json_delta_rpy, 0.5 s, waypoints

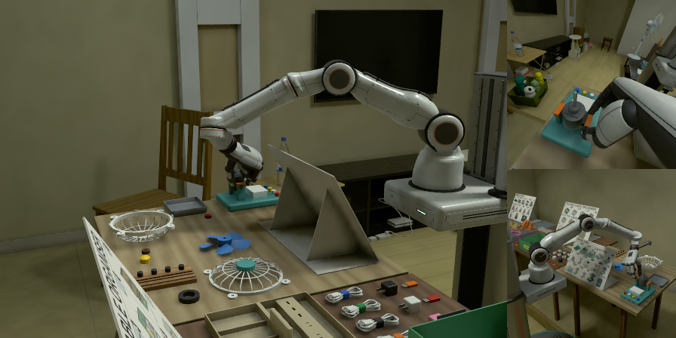R 589 -388 100, 2 -40 -91, -100 -9 2, 18, tips 22 39 177, 22 91 179, 10 64 88, -14 61 79, -32 59 72. Base. Camera 1101 1353 631, -29 -92 -26, -95 31 -1

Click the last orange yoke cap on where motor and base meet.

{"arm": {"position": {"x": 0.1, "y": -0.2, "z": 0.3}, "rotation": {"roll": 0.0, "pitch": 0.0, "yaw": 0.1}, "grip": 0.21, "thumb": {"thumb_x": -0.1, "thumb_y": -6.4, "thumb_z": 0.0}, "index": {"index_x": -0.2, "index_y": 11.0, "index_z": -0.9}, "middle": {"middle_x": 0.0, "middle_y": 0.0, "middle_z": 3.0}, "ring": {"ring_x": 0.0, "ring_y": 0.0, "ring_z": 5.0}, "little": {"little_x": 0.0, "little_y": -1.0, "little_z": 2.0}}, "base": {"forward": 0.0, "left": -0.1, "turn_left": 0.0}}
